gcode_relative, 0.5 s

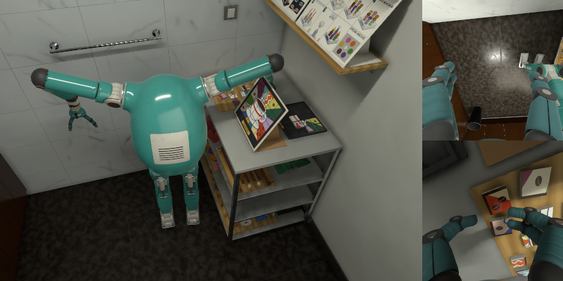R 267 -601 909, 0 3 -100, 18 98 3, 47, tips 0 -33 130, 12 31 131, -12 31 131. L 223 520 811, 0 0 -100, 0 -100 0, 126, tips 0 75 145, 12 -74 147, -12 -74 147. Base. Camera -1231 -33 2109, 68 -11 -72, -15 -99 1

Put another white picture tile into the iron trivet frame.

T1 G91 G1 X40.1 Y125.1 Z-0.1 A-0.7 B0.0 C26.7 S47.0
